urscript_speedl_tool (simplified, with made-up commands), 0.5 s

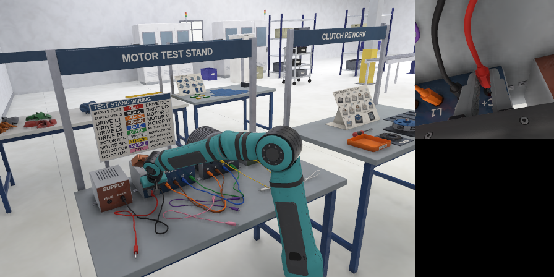R -301 681 1192, -26 86 44, -87 0 -50, 16. Base. Camera 735, -2 33 94, 100 5 0

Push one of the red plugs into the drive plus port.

speedl(in_tool([-0.021, 0.001, 0.011, 0.00, 0.00, 0.00]), a=5)
rq_move(231)
set_base([0.000, 0.000, 0.000])
